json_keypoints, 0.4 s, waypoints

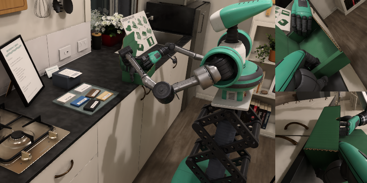R 578 -94 921, 71 10 -70, -6 99 8, 7, tips 15 39 123, 22 60 125, 4 63 124, -12 64 121, -27 65 109. L 554 129 924, 0 6 -100, -9 99 6, 4, tips 19 -38 121, 23 -57 126, 3 -57 125, -12 -58 120, -27 -58 108. Base. Camera -107 1498 1631, 37 -81 -46, -90 -44 6
{"right": {"points": [492.5, -105.9, 1005.1, 578.6, -107.0, 920.4, 576.8, -80.2, 922.6], "thumb": [14.9, 39.2, 123.2], "index": [21.5, 59.6, 124.9], "middle": [3.9, 62.6, 123.7], "ring": [-12.1, 63.9, 121.3], "little": [-27.2, 65.2, 109.0]}, "left": {"points": [554.0, 121.3, 1043.7, 553.1, 140.7, 924.7, 555.1, 117.2, 923.2], "thumb": [18.9, -38.3, 121.2], "index": [23.1, -57.0, 125.8], "middle": [3.5, -56.9, 125.2], "ring": [-12.3, -57.7, 120.3], "little": [-27.0, -57.5, 108.3]}, "base": [0.0, 0.0, 0.000]}

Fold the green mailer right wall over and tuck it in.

{"right": {"points": [493.3, -107.5, 992.1, 579.1, -105.5, 907.6, 577.8, -85.6, 909.1], "thumb": [15.3, 41.3, 122.6], "index": [21.1, 54.7, 123.4], "middle": [3.9, 62.1, 124.0], "ring": [-12.0, 63.0, 121.0], "little": [-27.8, 65.3, 108.8]}, "left": {"points": [554.9, 121.4, 1042.6, 554.0, 139.5, 923.5, 555.7, 119.6, 922.2], "thumb": [19.0, -62.0, 110.1], "index": [19.3, -37.0, 116.8], "middle": [4.3, -46.0, 120.2], "ring": [-12.2, -57.5, 120.2], "little": [-27.0, -57.4, 108.3]}, "base": [-0.1, 0.0, 0.000]}
